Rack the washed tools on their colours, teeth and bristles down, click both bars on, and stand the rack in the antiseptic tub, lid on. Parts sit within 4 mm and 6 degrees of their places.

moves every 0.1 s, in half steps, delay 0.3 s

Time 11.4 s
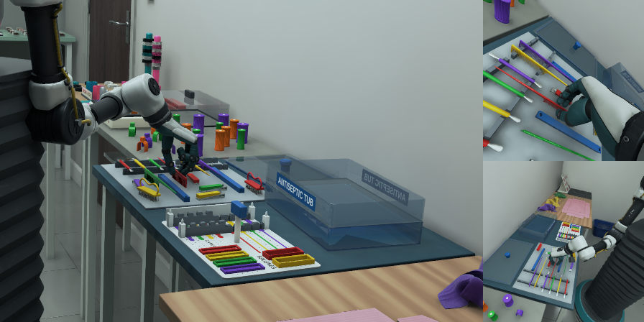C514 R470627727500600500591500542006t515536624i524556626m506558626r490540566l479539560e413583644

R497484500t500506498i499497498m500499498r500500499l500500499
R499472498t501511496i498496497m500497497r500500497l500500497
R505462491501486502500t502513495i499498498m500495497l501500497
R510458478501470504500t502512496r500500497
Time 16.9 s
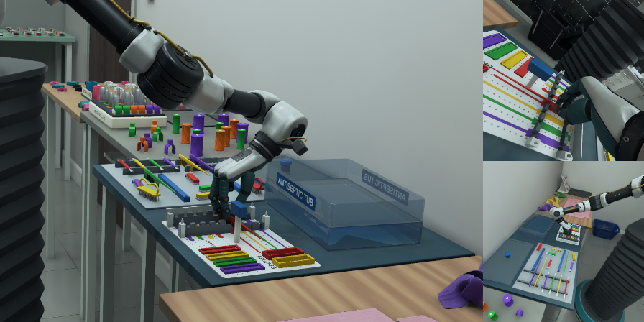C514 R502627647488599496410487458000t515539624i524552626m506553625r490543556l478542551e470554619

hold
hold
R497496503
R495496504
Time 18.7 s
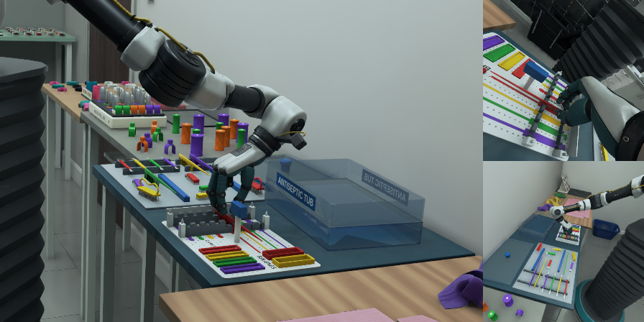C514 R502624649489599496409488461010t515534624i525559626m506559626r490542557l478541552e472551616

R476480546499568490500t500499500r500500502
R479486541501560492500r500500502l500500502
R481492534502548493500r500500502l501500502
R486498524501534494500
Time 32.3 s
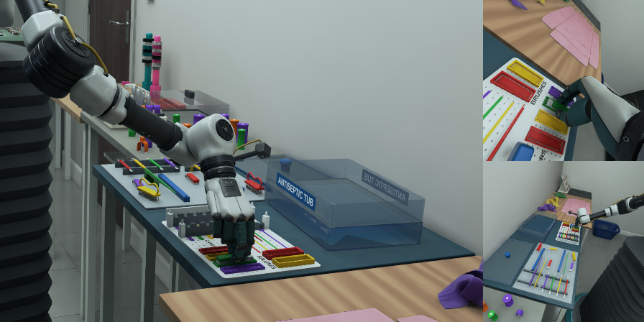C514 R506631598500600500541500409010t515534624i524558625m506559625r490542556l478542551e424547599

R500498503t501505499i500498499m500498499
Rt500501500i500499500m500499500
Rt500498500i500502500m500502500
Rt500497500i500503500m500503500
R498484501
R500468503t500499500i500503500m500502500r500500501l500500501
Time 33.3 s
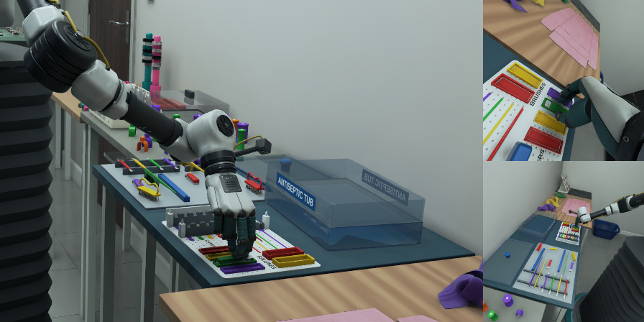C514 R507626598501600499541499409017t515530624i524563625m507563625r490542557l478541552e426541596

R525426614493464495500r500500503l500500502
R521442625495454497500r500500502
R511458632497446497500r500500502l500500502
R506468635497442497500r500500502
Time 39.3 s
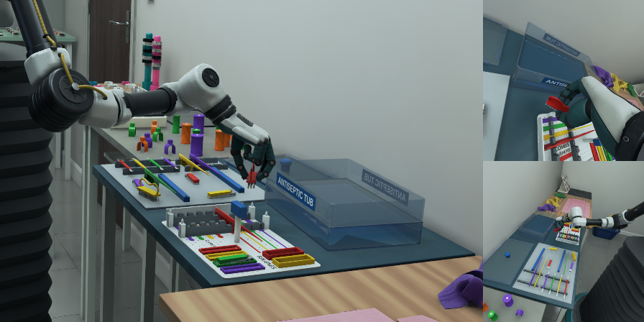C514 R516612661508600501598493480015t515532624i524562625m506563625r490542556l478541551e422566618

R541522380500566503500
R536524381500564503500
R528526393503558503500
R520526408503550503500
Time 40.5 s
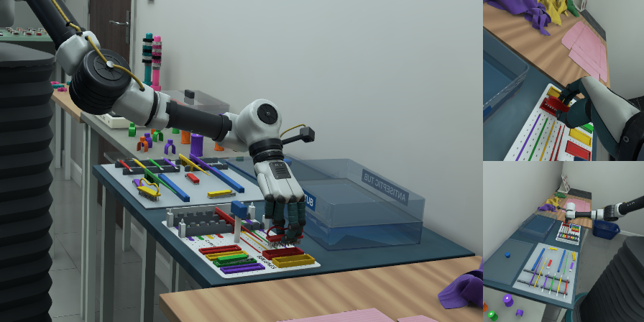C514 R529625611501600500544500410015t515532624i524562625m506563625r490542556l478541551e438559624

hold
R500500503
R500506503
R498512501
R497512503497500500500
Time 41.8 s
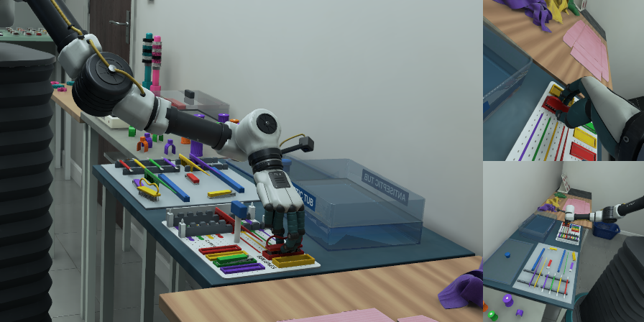C514 R529629611500600499544499410015t515532624i524562625m506563625r490542556l478541551e438561628

R498498501t501509498i499496499m499495498
Rt500503499i500499499m500498499
Rt500499500i500501500m500501500
R497494500t500497500i500503500m500503500
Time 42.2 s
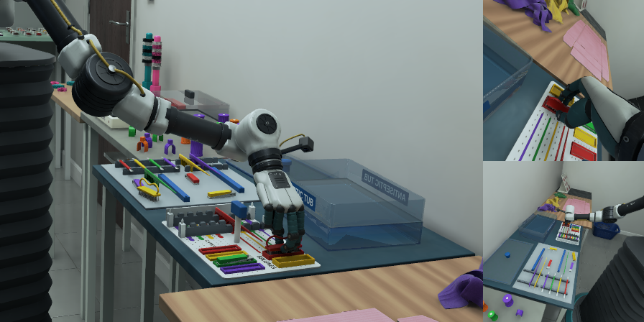C514 R529629611501600499544499410015t514532624i524562625m507562625r490543556l478542551e438561628

R497484500t500498500
R497470503500498500500
R490452516500494500500i500501500m500501500r500499502l501498502
R479444534500488503500t501499500r500498506l500499503
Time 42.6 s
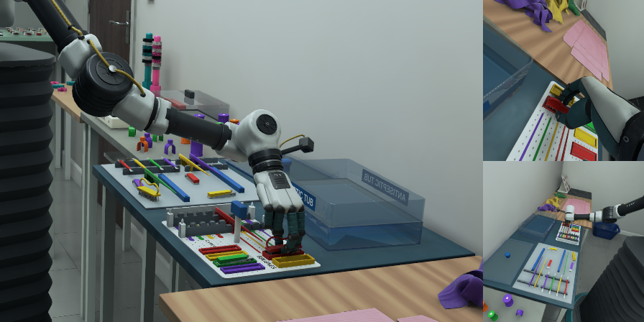C514 R529629611501600499544499410021t514529624i523565625m507565625r490543556l478542551e438561628

R459446560497476503500i500501500r500499505l501498506
R443458584495462504500
R427474600495452504500r500500502l500500503
R421484605498446504500r500500502l500500502
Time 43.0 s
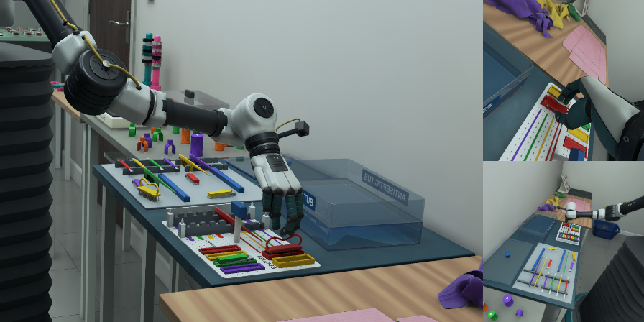C514 R527620615500600498549499413022t515528624i523566625m507566625r490541560l478540554e436559621

R414494603498444504500r500500502
R413498602500440503500r500500502
R412500600498438501500l501500501
R410500598500436500500
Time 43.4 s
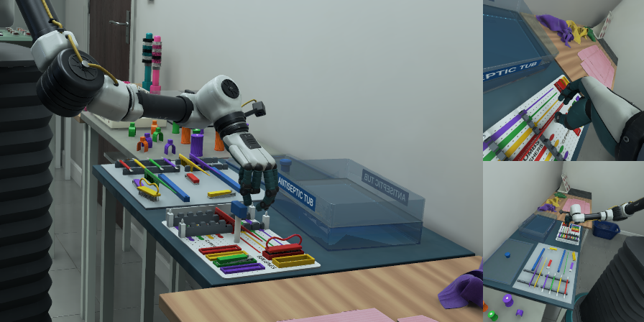C514 R511616637499600495578497437023t515528624i523566625m507566625r490541564l478539558e424559610

R406502597501436502500r500499501
R405502595501436502500
R405504592501436502500
R405504592501434502500
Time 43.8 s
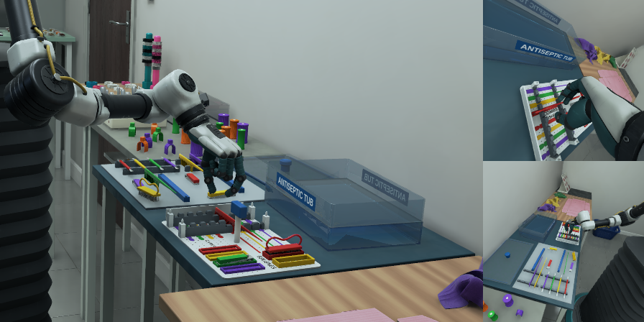C514 R493616656501600494597498476023t515528624i523566625m507566625r490541565l479539559e410564609

R404504591503434503500
R404504591504436502500
R413504580504442502500
R424504571503450503500
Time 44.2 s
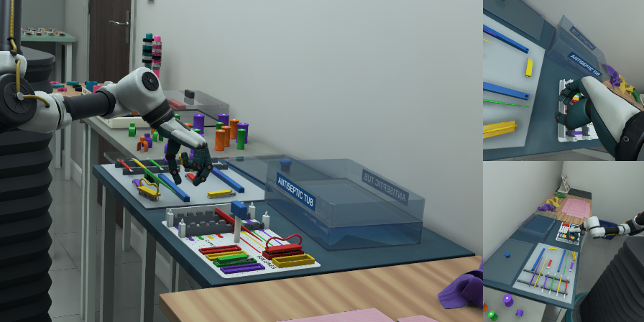C514 R474617674502600496598498520023t515528624i523566625m507566625r490540566l479539559e391572615

R439504558504460505500
R451506551504468505500
R467506535503478503500
R478506524503486503500
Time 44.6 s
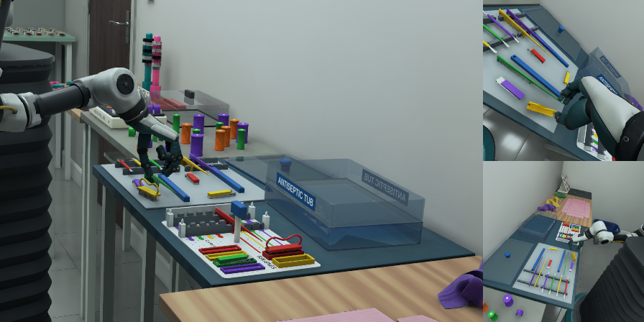C514 R459618688502600498585499552023t515528624i523566625m507566625r490540566l479539559e375577627

R487504513
R495502507500496503500
hold
R501498502500500500500
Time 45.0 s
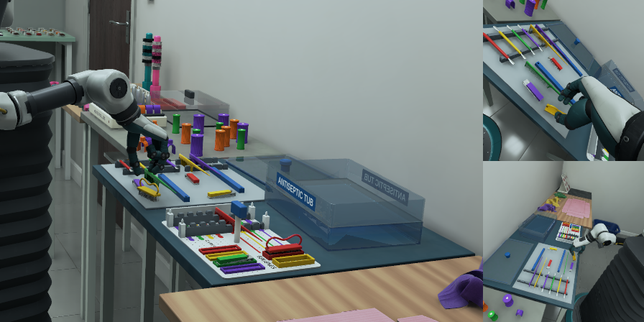C514 R454619693501600500579499562023t515528624i523566625m507566625r490540566l479539559e370578631

R500498503
hold
hold
hold
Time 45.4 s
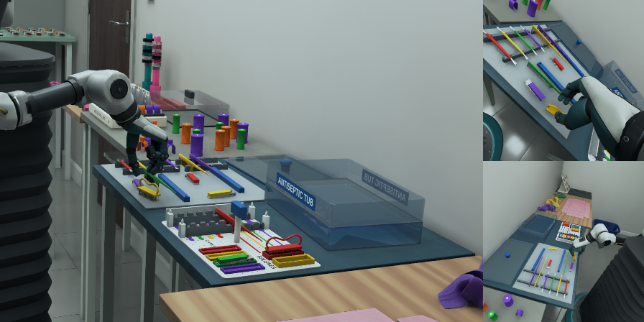C514 R454619693500600500578500562023t515528624i523566625m507566625r490540566l479539559e371578631

hold
R501500504
hold
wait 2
R501502502t500498500i500502500m500503500
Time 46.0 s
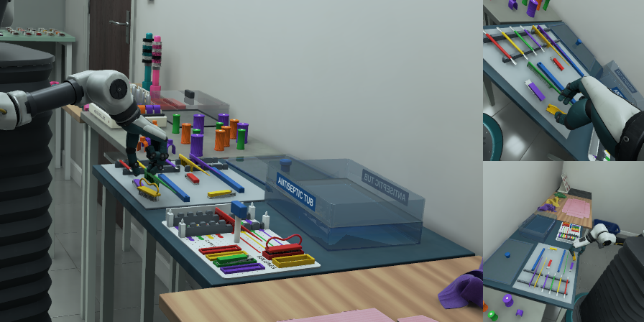C514 R454619693500600500578500562023t515528624i523566625m507566625r490540566l479539559e371578632

R501510502
R500522503
R500532503
R500532503
R500526503
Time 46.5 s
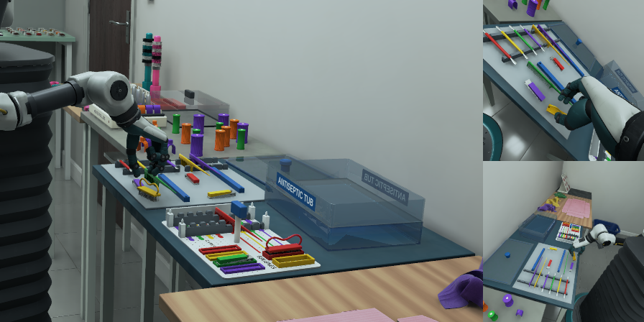C514 R454621693500600500578500562027t515526624i523568625m507568625r490540566l479539559e371578632

R500518503
R500512503
R500508503
hold
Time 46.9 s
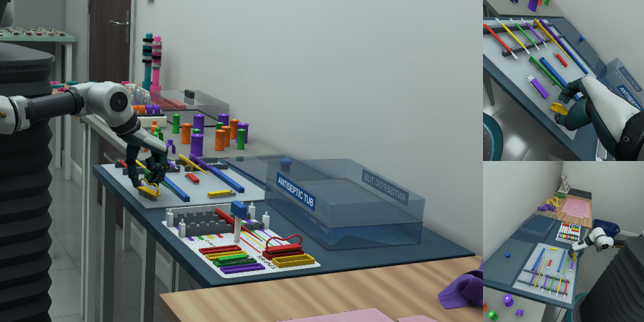C514 R454627693500600500578500562028t515526624i523568625m507569625r490540566l479539559e370578632

hold
R501498502
hold
hold
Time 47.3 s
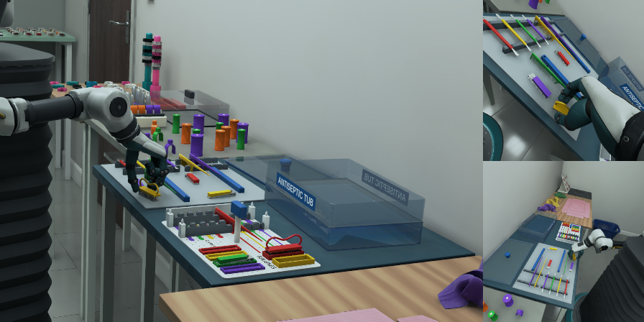C514 R454629693500600500578500562028t515526624i523568625m507569625r490540566l479539559e370578633

hold
R500500503t500505500i500496500m500496500
hold
R498500501i500496500m500496500
Rt500503500i500496500m500496500
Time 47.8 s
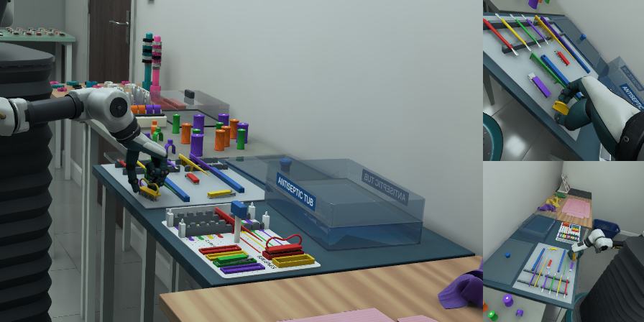C514 R454629693500600500578500562027t515526624i523568625m507569625r490540566l479539559e370578632

Rt500503500i500498500m500499500
R500496503t501509498i499497499m500497499r500500498l500500498
R503486503498502501500t501513496i499495498m499495498r500500497
R509474498498504501500l501500497
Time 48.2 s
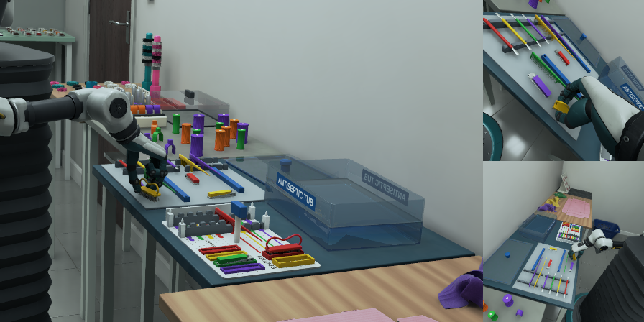C514 R454629693500600500578500562018t515530624i524564625m507564625r490540566l479539559e370578632

R530462486500510503500t501512496i499492498m500493497r500500497
R554460471500518503500r500500497l501501498
R581456453500528503500l500500498
R598456439500534503500m499494498r500501497l500500498
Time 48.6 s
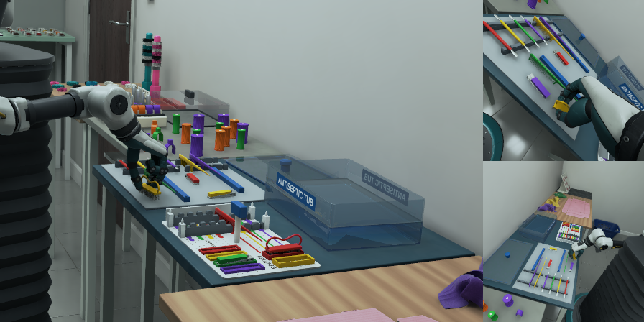C514 R455626692500600500579500561016t515533624i523563625m506564625r490540563l479539557e373578630

R604458431500538503500
R606460427501540502500r500501497l500501498
R605464426501540502500
R602466422500542500500
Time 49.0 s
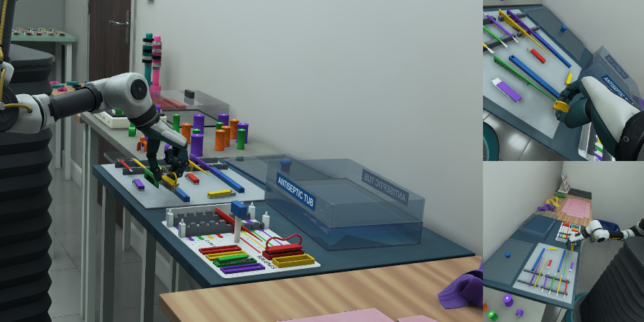C514 R471618682497600501590502544015t515532624i523563625m506563625r490541559l479540554e396570612

R599470419500544500500r500501498l500501498
R598472418500544500500
R597476414500546500500
R596478409499550498500
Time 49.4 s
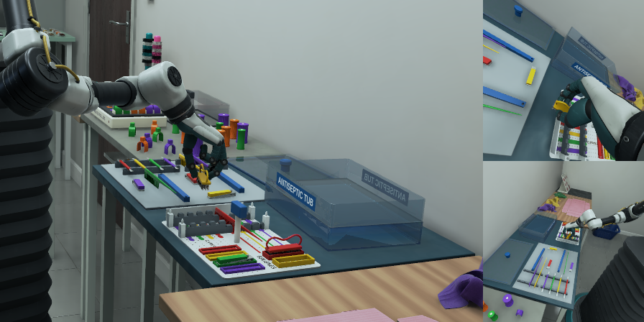C514 R492611666496600502598503518015t515532624i523563625m506563625r490541557l478541552e420549598

R591484403499554498500
R587488401499556498500
R582494398499560498500
R578502393496564498500
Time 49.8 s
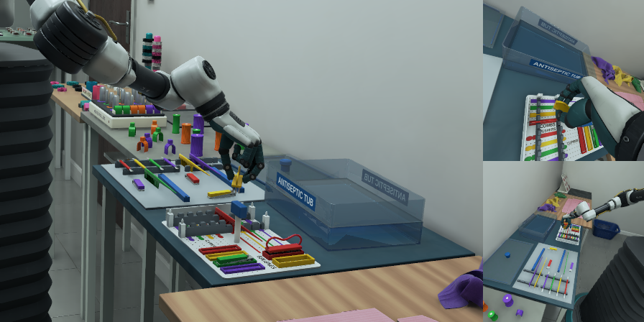C514 R511608648497600503599503485015t515532624i523563625m506563625r490542556l478541551e433533596

R569514393496566498500
R557526397497566500500
R543536412496562501500
R532542426494554499500
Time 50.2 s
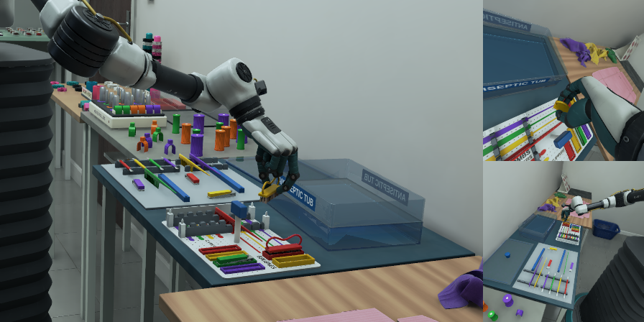C514 R528607627499600503584502446015t515532624i523563625m506563625r490542556l478541551e435544604

R519546448494544499500
R509548461496532501500
R502542480496520501500
R498536491497510500500
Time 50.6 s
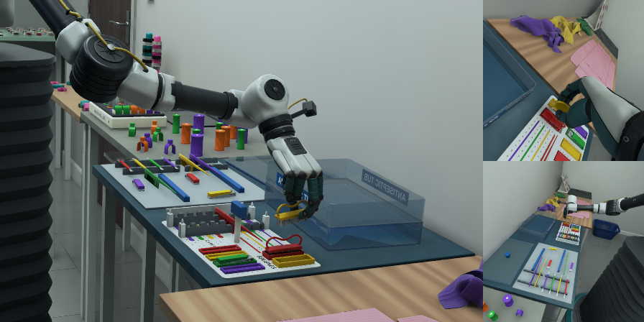C514 R537614608500600502555501417015t515532624i523563625m506563625r490542556l478541551e443554623

R496526501497504500500
R496518501
R495508504
hold
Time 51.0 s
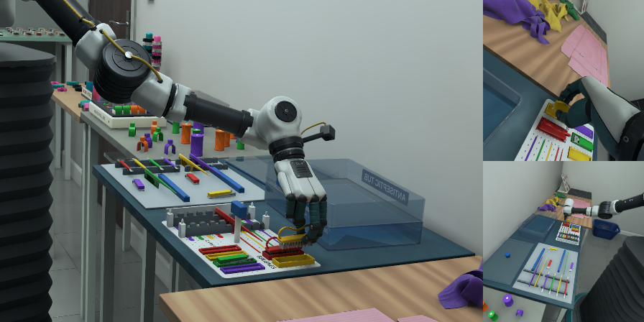C514 R538623604500600500544500410015t515532624i523563625m506563625r490542556l478541551e448555634

Rt500512496r500501500
hold
hold
hold
